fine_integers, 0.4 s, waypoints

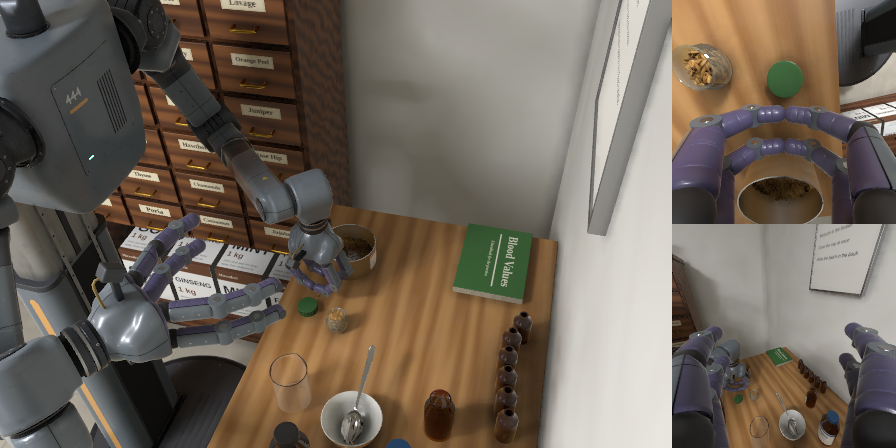R 510 -285 511, 50 86 -7, 87 -50 5, 151, tips 22 -87 176, 22 87 176, -22 87 176, -22 -87 176. L 455 115 30, 0 0 -100, -97 26 0, 0, tips 22 8 156, 22 -8 156, -22 -8 156, -22 8 156. Camera 848 -765 1094, -27 68 -68, 95 31 -6
51025,-28519,51133,-16368,-9974,-15708,15130,2211,-8740,17601,2211,8720,17606,-2211,8720,17606,-2211,-8720,17607,45531,11493,2983,-19133,24902,8,0,2214,833,15570,2211,-818,15577,-2211,-805,15584,-2211,813,15577

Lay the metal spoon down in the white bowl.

51029,-28517,51128,-16367,-9978,-15708,15130,2211,-8739,17601,2211,8718,17607,-2211,8718,17607,-2211,-8718,17607,45789,12204,1409,-19137,24899,11,2153,2214,2004,15622,2211,-1991,15624,-2211,-1980,15608,-2211,1988,15601
